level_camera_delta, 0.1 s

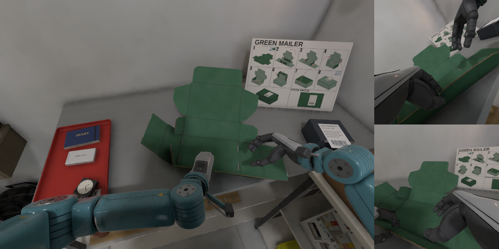R 206 469 297, -67 74 3, 14 9 99, 44, tips 15 17 125, 22 76 125, 4 76 125. L 68 528 279, 18 93 32, -14 34 -93, 10, tips 15 -35 125, 21 -61 125, 4 -59 126. Base. Head 0 48. Camera 1410, 0 74 67, 100 0 0

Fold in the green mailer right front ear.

R500500500500500500499t500501500i500499500m500500500 L501506502500500500497t500501500i500504500m500506500
